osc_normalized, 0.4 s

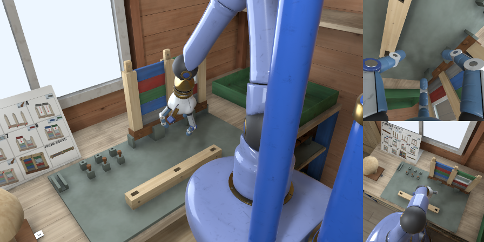R 440 -43 956, 30 -12 -95, 95 0 30, 77, tips 0 -47 146, 40 23 147, -40 24 147. Base. Camera -272 500 1519, 67 -52 -53, -63 -78 -3

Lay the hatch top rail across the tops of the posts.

[-0.251, 0.319, -0.369, -0.148, 0.240, 0.003, -0.09, 0.000, 0.000, 0.000, 0.000, 0.000, 0.000, 0.000, 0.000, 0.000, 0.000, 0.000, 0.000]
